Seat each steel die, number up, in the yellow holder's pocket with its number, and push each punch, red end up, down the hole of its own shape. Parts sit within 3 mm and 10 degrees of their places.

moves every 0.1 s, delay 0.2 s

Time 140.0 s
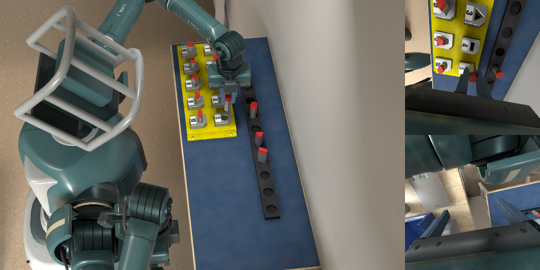C554 R475783383500600500490500599110e455764320 L512840527500600501600500509017e457776577

hold
hold
hold
L501503500
L502507500
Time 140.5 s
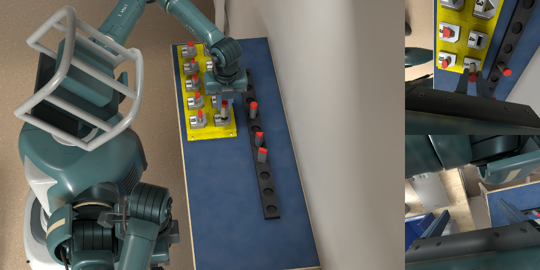C554 R475783383500600500490500599110e455764320 L511841524500600500599500512017e458777577

L502508500
L501507500
L500507500
L500509500
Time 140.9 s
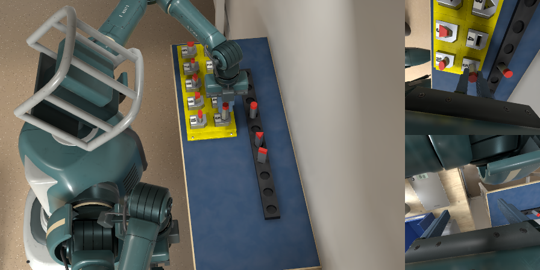C554 R475783383500600500490500599110e455764320 L512844524500600500599500512017e459777577

L500510500
L500510500
L500508500
L500507500
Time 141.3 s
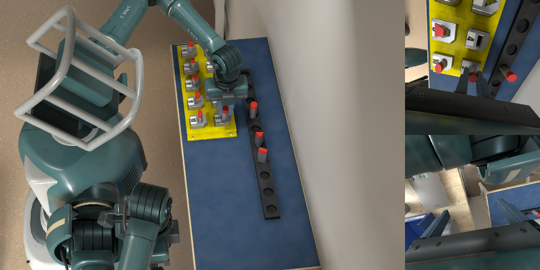C554 R475783383500600500490500599110e455764320 L512848524500600500599500512017e460779577

L500504500
hold
hold
L500502500500500500510
hold
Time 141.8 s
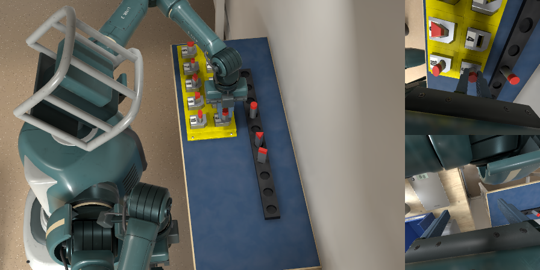C554 R475782383501600500490500599110e455764320 L512850524501600500599499512017e460780577

hold
L499500500
L499493500
L500481500e497489500
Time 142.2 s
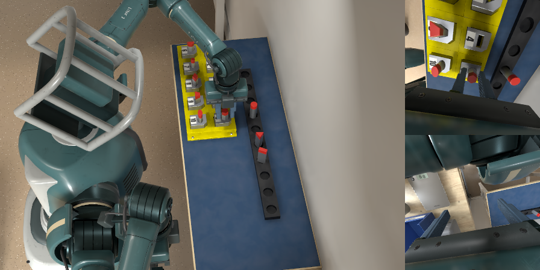C554 R475783383500600500490500599110e455764320 L512851524501600500599499512027e460780577

L501473499e498487499
L503472496501501501500
L509479489500504501504
L516489479500508500500
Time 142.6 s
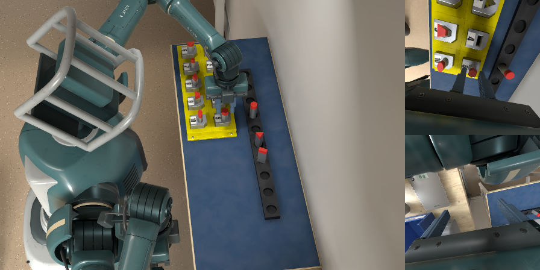C554 R475782383500600500490500599110e455764320 L512843524501600500599499512027e460776576

L524496468500514500505
L532499457500522500500
L536500452500525500500
L536501453499524500500
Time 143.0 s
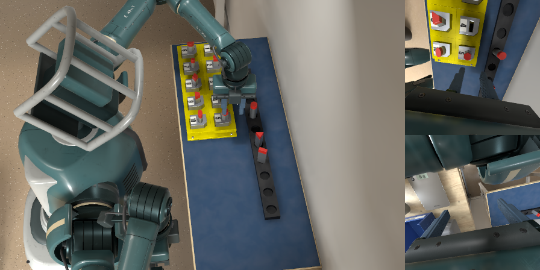C554 R475782383501600500490501599110e455764320 L518838516500600500600500500036e469773571

L530505460499519499500
L522510470499513499500e524501471
L514510482500507499500e514502482
L507506493
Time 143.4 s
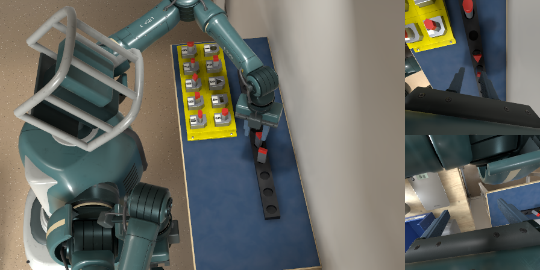C554 R475783383501600500490501599110e455764320 L533839496499600500594501466036e487773554

hold
L500501501
hold
hold
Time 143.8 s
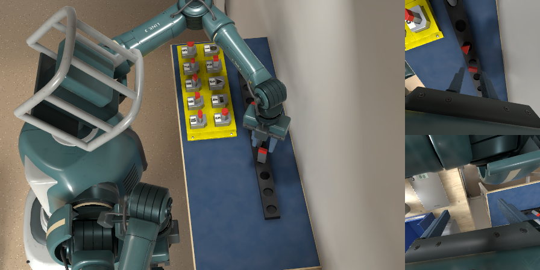C554 R475782383500600500490501599110e455764320 L536842492500600500592500460036e491774549

hold
L500505500
L500511499500499500500
L500515499
L500516500500499500500
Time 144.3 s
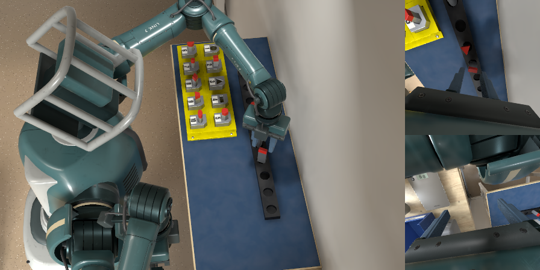C554 R475783383500600500490500599110e455764320 L536843492500600500592500460036e491774550

L501514500
L500510500500500500477
L500505500
hold
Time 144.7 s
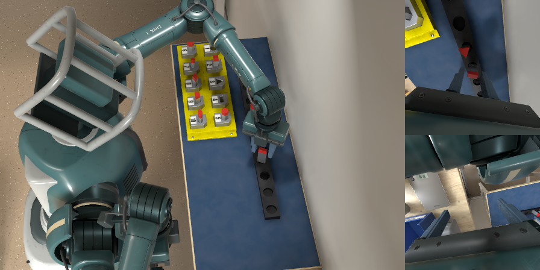C554 R475783383500600500490500599110e455764320 L537849491500600500592500462036e492778549

hold
hold
hold
L500498500
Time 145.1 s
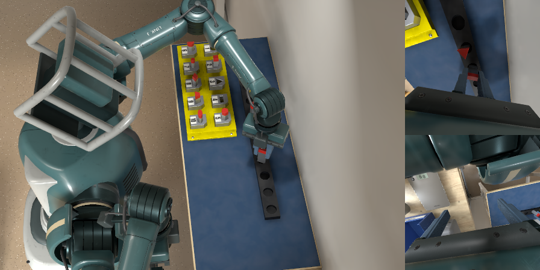C554 R475783383500600500490500599110e455764320 L537850491500600500592500462022e492778549

L499488500
L498477501
L492469504500503500500
L485467508500506500500
L475471515500511500500
